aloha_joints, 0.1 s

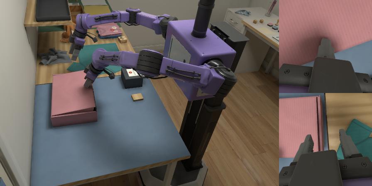R joints 70 69 115 98 -78 -90 50, 587 -374 177, 39 3 -92, 7 -100 -1, 62. L joints 107 -12 58 71 84 52 -142, 541 -171 111, 37 -24 -90, -54 -84 0, 0. Torso joints 729. Base. Camera 632 825 896, -28 -71 -64, -95 31 7
[1.874, -0.212, 1.004, 1.243, 1.473, 0.912, -2.478, 0.00, 1.217, 1.198, 2.009, 1.705, -1.367, -1.578, 0.875, 0.66, 0.729, 0.000, 0.000, 0.000]

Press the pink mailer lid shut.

[1.852, -0.221, 0.988, 1.239, 1.457, 0.894, -2.455, 0.00, 1.217, 1.197, 2.009, 1.704, -1.367, -1.578, 0.875, 0.66, 0.729, 0.000, 0.000, 0.000]
